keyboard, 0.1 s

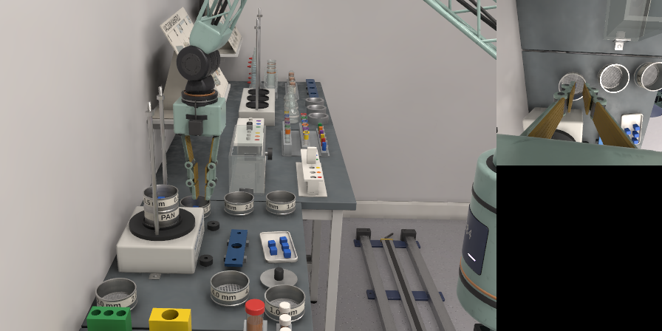R -119 628 1393, 0 100 0, 99 0 -13, 21. Camera 703, 0 37 93, 100 0 0

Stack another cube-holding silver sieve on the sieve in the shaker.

> d4 f6 s2
